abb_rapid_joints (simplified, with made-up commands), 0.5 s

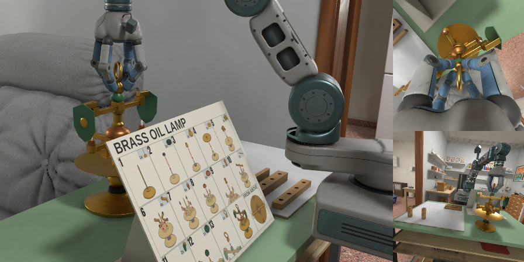R joints -24 3 28 59 0 93 8, 623 224 296, 0 0 -100, 98 22 0, 22, tips 0 -21 156, 23 0 157, 0 20 157, -18 0 157. Torso joints 581. Base. Camera -136 1074 498, 52 -81 -26, -84 -55 4
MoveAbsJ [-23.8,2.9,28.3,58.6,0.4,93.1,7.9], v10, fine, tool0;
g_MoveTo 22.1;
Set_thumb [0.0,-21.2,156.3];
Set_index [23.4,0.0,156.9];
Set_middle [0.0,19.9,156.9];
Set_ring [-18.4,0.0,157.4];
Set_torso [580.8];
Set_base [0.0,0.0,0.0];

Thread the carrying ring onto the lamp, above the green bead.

MoveAbsJ [-28.7,8.4,28.1,59.1,7.4,92.8,62.6], v50, fine, tool0;
g_MoveTo 7.0;
Set_thumb [1.0,-10.2,151.3];
Set_index [1.3,0.0,145.1];
Set_middle [3.0,0.0,146.0];
Set_ring [1.4,0.0,147.2];
